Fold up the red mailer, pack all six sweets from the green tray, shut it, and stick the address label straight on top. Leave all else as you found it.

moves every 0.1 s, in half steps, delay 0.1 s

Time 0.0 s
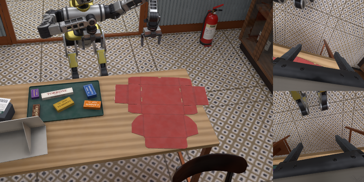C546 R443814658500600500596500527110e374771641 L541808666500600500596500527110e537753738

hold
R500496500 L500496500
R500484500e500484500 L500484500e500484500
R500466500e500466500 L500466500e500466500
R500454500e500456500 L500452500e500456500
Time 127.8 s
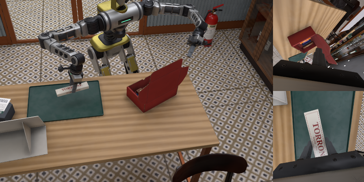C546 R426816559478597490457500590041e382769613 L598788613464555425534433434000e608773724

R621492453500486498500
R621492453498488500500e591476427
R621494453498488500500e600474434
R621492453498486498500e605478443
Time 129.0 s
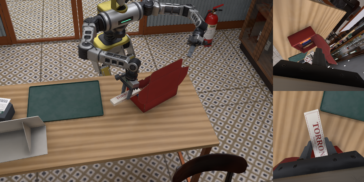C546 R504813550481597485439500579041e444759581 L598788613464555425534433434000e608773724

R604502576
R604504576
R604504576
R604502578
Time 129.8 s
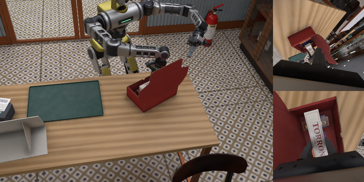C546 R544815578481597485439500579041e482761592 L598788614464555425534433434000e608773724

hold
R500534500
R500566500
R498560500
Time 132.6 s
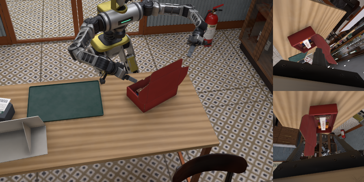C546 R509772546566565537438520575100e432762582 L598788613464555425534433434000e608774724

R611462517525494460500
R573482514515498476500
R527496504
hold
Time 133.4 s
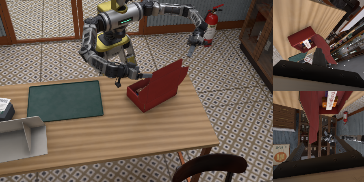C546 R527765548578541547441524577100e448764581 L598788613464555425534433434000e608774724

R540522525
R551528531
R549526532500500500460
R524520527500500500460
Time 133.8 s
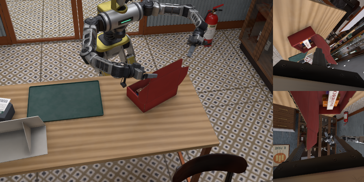C546 R535770554578541547441524577100e448767581 L598788613464555425534433434000e608774724

R497510521500500500460
R482504519500502500460
R484502518500500500460
R491502511500500500477
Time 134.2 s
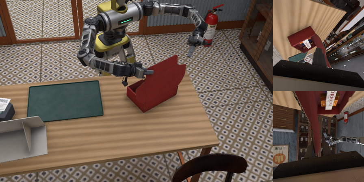C546 R535772558578541547441524577012e444770581 L598788613464555425534433434000e608774724

R497502505497500496500
R497502505484500486500
R497504505466500474500
R495508507450498461500
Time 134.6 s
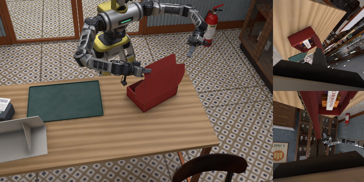C546 R534772560581540543443535575002e439772581 L598788613464555425534433434000e608774724

R497512505439500452500
R498516502432500447500
R502518498430500445500
R507522493430498445500
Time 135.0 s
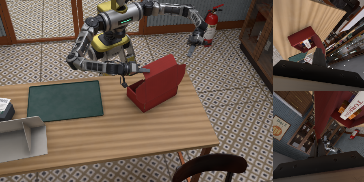C546 R533775561593525528464580547002e427781584 L598788613464555425534433434000e608774724

R509524489430498445500
R512524486430500445500
R514526482432500445500
R517524479437500450500
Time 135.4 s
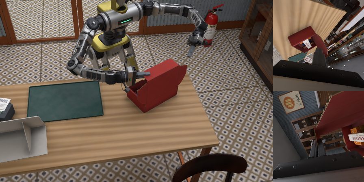C546 R535780559597499523501600498002e425796588 L598788613464555425534433434000e608774724

R517520477443502455500
R514516482457504466500
R511510488475504479500
R504496497512504511500
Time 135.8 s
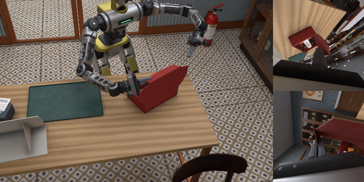C546 R538784555594480527529588463002e438808592 L598788613464555425534433434000e608774724

R497482506548504540524
R493474509568502555500
R491470507573500559534
R477470495571500557500
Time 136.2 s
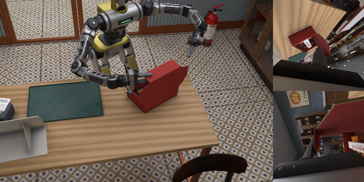C546 R537780556597499522501600498036e431801589 L598788613464555425534433434000e608774724

R460468485566502551500
R440468476550502538500
R431474471530504524500 L501502496500498500500
R448498459519522522500 L503508479500484500500
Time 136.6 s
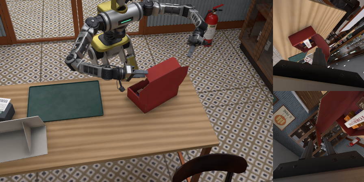C546 R529774554595519525472589537036e425784585 L598788613464555425534433434000e608774724

R471522450513544522464 L507514461500470500500
R480534444510554525500 L508514453500464500500
R478534443510556525500 L508516453500464500500
R478534444510556525500 L508516454500464500500
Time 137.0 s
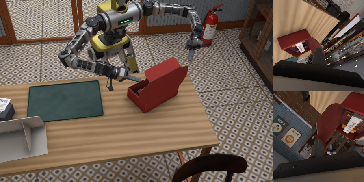C546 R520777542593536498472577557000e416778587 L599791605480556419547433443000e608773721

R478536446510554525500 L508516454502464500500e499486466
R481540448511552523500 L508516454502462500500e498486456
R487548451509548519500 L508516454500462498500
R506566455506530513500 L508518456500462498500
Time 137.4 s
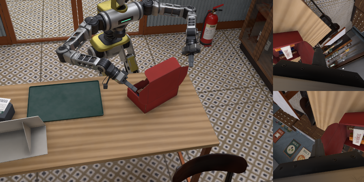C546 R515786530578552467485568571000e413772587 L601795595503556417561433457000e608771713

R521570461 L508514458500464500500
R517552477 L507510475500478500500
R505518493498502500500 L503502492
hold
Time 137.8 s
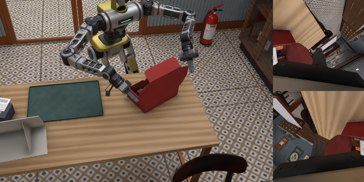C546 R518798524573556461488567574000e419774585 L602798588520556420568433470000e606772703

R498500500500500500500
hold
hold
hold
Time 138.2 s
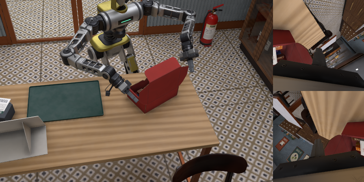C546 R518798524573556460489567573000e418775585 L602797588520556420568433470000e606772703

hold
hold
L500500502
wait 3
R512500502 L497500496500498500500
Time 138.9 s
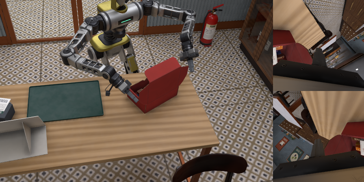C546 R518798524573556460488567573000e418775585 L602797588520556420568433470000e606772703

R521500505500498500500 L493500491
R520500511 L486502490
R512500516 L479500495
R501498522 L477498505
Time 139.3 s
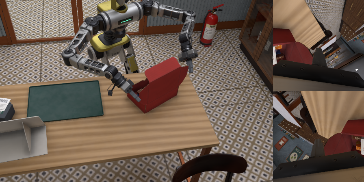C546 R522798526573556461488567573000e420775585 L600798587520556420568433471000e605773701

R489500526 L478500515
R487500534 L469500521498500500500
R488498544 L459498522498502500500
R497498551500486498500 L452498517500512502500
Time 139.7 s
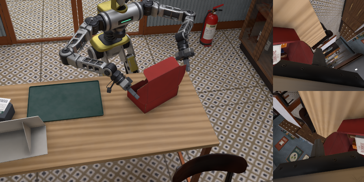C546 R520798530573556460488567573000e416774586 L596798590521556420568433471000e606773703

R507496553500472498530 L447496507500526502530
R518486542502458500500 L454488492500544500500
R526480531502446502540 L463478481500556500540
R543472522500442500540 L471474466500558500540
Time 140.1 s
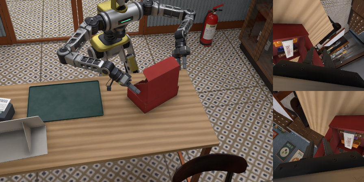C546 R520796540580556478472567569044e413775587 L586796591502556417559433456042e606772705

R553474521500444498540 L469470454498556500540
R559476520502452498525 L469476448498546502525
R555488519502464500484 L471484452498536502494
R528500514500480500500 L479502479500520500500e490502471
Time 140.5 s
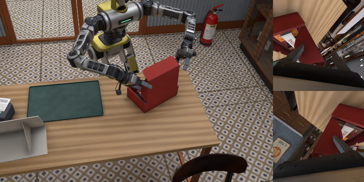C546 R531791544582556510448567553095e429776583 L580791582471556422540433437093e604771697

R498516514500494500469e494502501 L487514506498506500484
R477520523e461506507 L480520529
R470522532500500500489 L473522538500502500489
R467524539500492500500 L467524541500508500500
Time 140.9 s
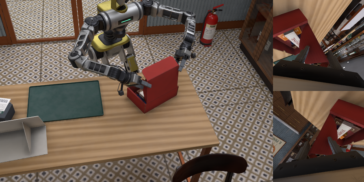C546 R530794548581556515445567550052e430776582 L576793584467556424536433435051e604771696

R468524545500486500496 L463526541500514500496
R468530547502480500500 L461532542500520500500
R468536545502478500500 L461536542500522500500
R471544538500476500500 L469544537502524502500
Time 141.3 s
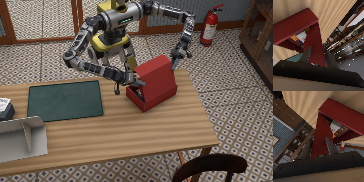C546 R523799558579556524440567544047e422779585 L568799593458556428528432432047e606774702

R474546530500476500500 L476546532502524502500
R478538517500476500500 L487540526500524500500
R482528504500478500500 L499528520500522500500
R490514499 L504514512500514500500
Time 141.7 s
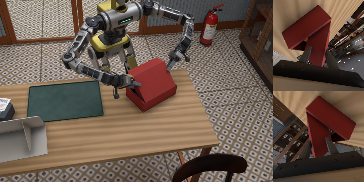C546 R518808563574556537433567532048e419783586 L564807599446555436516433428047e605781705

R496504499500496502500
hold
hold
L523492509
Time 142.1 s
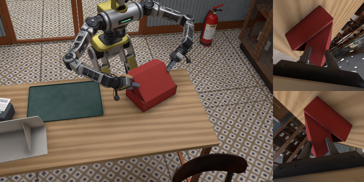C546 R517809563572556540432567529047e421783586 L564808600444555439513433427047e605783705

L544482514501502496460
L551468503501514478460
L542460482500530460467
L522468442500534456500
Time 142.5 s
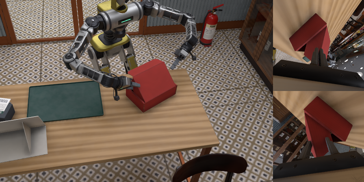C546 R517808563572556540432567530047e421783586 L573804601446562443500432427000e606780706

L509484406500530460500e459456377
L501492389501526462500e439450363
L477502408500532456500
L447520441499538446500
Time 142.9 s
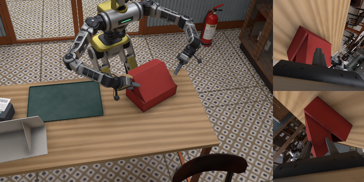C546 R517808563572556540432567530047e421784586 L574800582455577455463438431000e597771681

L429534466499536448500
L426542478498528458500
L444540492499516476500
L469530506
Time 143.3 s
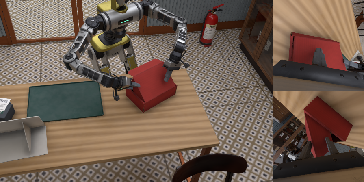C546 R517808563572556540432567530047e421784586 L560808575474589463429456445000e586766667

R477484491492496501500 L488520512500500498500
R445460479482492502500 L495514509
R429436496466486503500
R432428532450478507460
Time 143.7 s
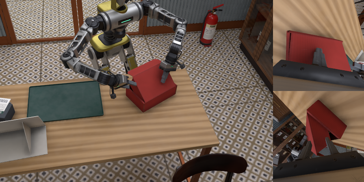C546 R511805561571559539431568523047e418781586 L557811577476589463428457446000e586768667

R457440567443474508460
R490458588439472509460
R522478600441472508500
R543490603445474508500e519478489
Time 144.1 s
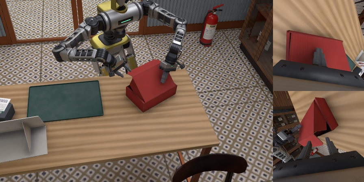C546 R502792573561576522426565482047e407773590 L557811577476589463428458446000e586768668

R556502601452478507470
R564510598460482506500
R575522589476488503500
R584528579490494501500 L498506502
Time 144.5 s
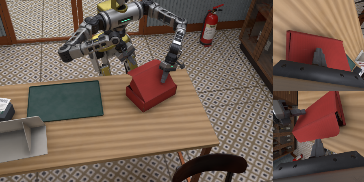C546 R516792597554584500429546447000e416770586 L557811577476589463428457446000e586767668

R562522554
R525508523
hold
R500500498
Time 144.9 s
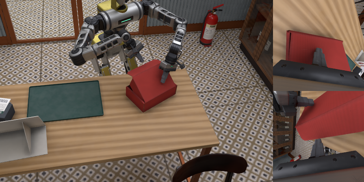C546 R526796607554584499430544445000e432771582 L557811577476589463428458446000e586767668

hold
R503494495 L498506502502502502500
R509482493500502500500 L498504502
R513498490 L500504500502502500500
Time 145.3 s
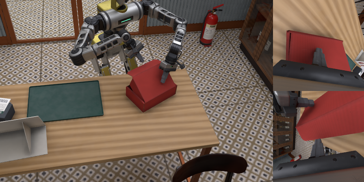C546 R526795606554584499430545445000e432771582 L557811577475589463427457446000e586767667

R512530488
R510544486e494514501
R510540484
R512530484
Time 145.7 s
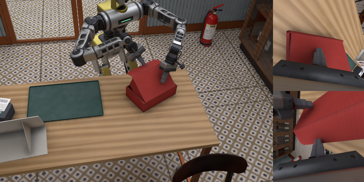C546 R529800603554584499429545445000e433772582 L557811577475590463427458446000e586767667

R514526482
R515520480
R517518477
R519514475 L498506502
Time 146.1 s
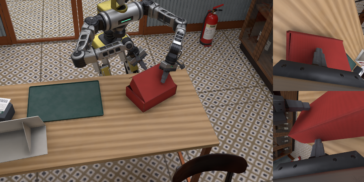C546 R532806600554584499429545445000e434775582 L557811577475590463427458446000e586767667

R519510475
R510520484 L497510505
R498534500 L495516507
R493538507 L493520509
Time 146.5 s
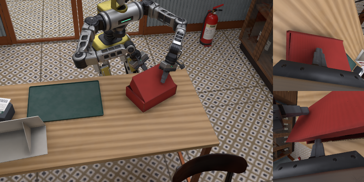C546 R534810596554584499429545445000e436777582 L557811577475590463427458446000e586768667

R495532507 L495520507
R497526505 L497518506
R498520502 L497520505
R498514500 L497522505
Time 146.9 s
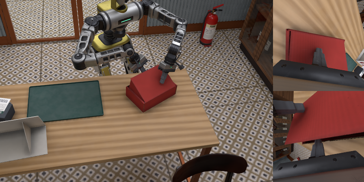C546 R533816598554584499429545445000e434780582 L556813578475590463427458447000e587769668

R498506500 L497524505
R498502502 L499524504
R499500504 L498522502
R486492516 L500520502
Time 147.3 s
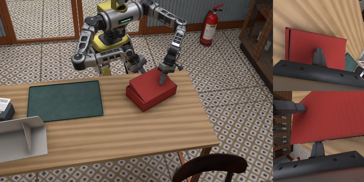C546 R532818599554584499429545445000e433781583 L555816579475590463427458447000e587770669

R472480532 L500516500
R474482530
R488492514
hold
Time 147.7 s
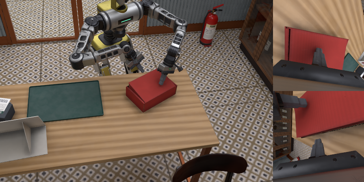C546 R528815604554584499429545445000e431780583 L555817579475590464427458446000e587771669

hold
L502514500
L502522500500498500500e503504504
Re500496498 L502528500e498506498
R499500492500500498530 L502524498e500508502
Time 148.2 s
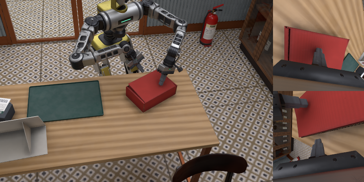C546 R528815605554584499429545445000e431780583 L555819579475590464427458446000e588771669

R485494450491496493500
R470490401482494488500 L504506497
R461486378480492487500e420484523 L506486501
R457486379478492487500e425484527 L515460508
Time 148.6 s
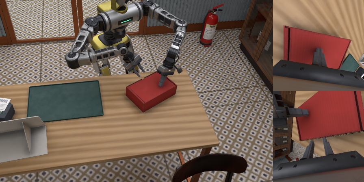C546 R525814594558581495433544441030e422779584 L555821579475590464427458446000e588772669

R446486384477494491500e429482528 L531438522
R431490393475496495500 L550434538500498502500
R421488398475498497500 L559438544499494506500
R416490403476498499500 L559446550500488512500
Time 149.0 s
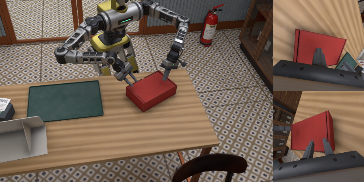C546 R515811572563576486438539432030e407776591 L560812583475590463427458446000e592766674

R408492408476498501500 L558454553497476523500
R403494415474498504500 L558462555495462533500
R395494426475500508500 L558468557493456539500
R388496437477500511500 L561470558493456539500e534514598
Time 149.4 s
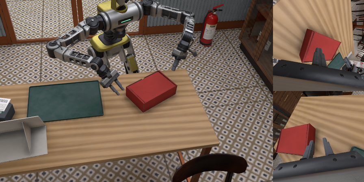C546 R493809549564572472440524424030e394772599 L575799595468584456447446435000e602766690

R385494441477500511500 L561470558493456539500e526506597
R383496444477500511500 L563470558493456539500
R380496450476500513500 L563470558495456539500
R377496459478500515500 L565470558495458539500
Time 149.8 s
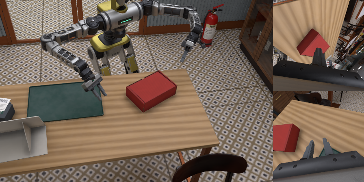C546 R468808536558571459438506421030e385768609 L588793608463571440489432427000e608769711

R375498469478500517500 L565470558493458539500
R372500477478500519500e469484553 L560472554493460535500
R371500484481500521500 L537482533495474523500
R371498486481500521500
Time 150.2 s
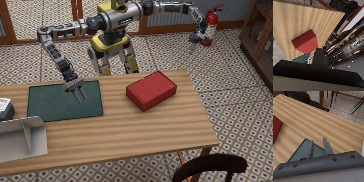C546 R440807529549570448439484422030e378763620 L602786620466557425531432434000e607771730

R369500490481500523500
R370500496481500523500 L500502500
R372500506483500525500
R371500516485500526500e485500549
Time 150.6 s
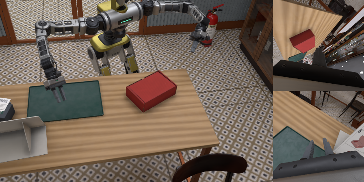C546 R412807527538569438443464426030e373760631 L604785621467555424537433436000e607771732

R372500522486500528500e485508553
R372500526486500530500
R373502528486498530500
R373500530486498528500
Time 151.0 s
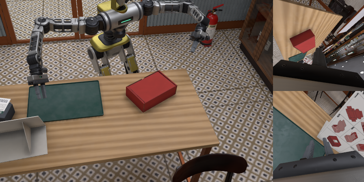C546 R384807532523568430453445431030e370761642 L604785622467555424536433435000e607771732

R376502539486498532500
R379502547489498536500
R380502553491498538500
R382502555491498536500e498528547
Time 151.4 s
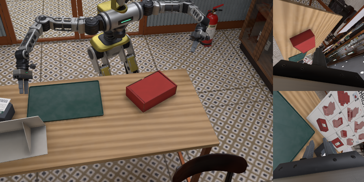C546 R357807540509564424470429436030e369764652 L604785622467555424536433435000e607771732

R383502557491498536500e502538542
R390502554493500535500e503534534
R432502534495500523500
R477500511
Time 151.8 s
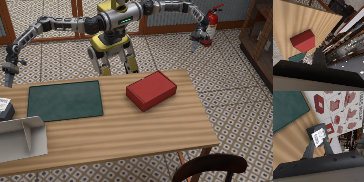C546 R331807553493560420491420441030e369771660 L604785622467555424536433436000e607771732

hold
hold
hold
hold
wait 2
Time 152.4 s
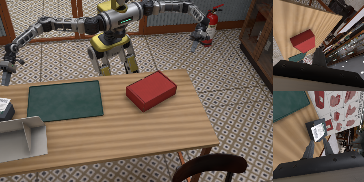C546 R329807554491559420494419442030e369772661 L604785622467555424536433435000e607771732

hold
R500530486490500501500
R498560472480500503500
R498570458480500501500
R497560452486500500500
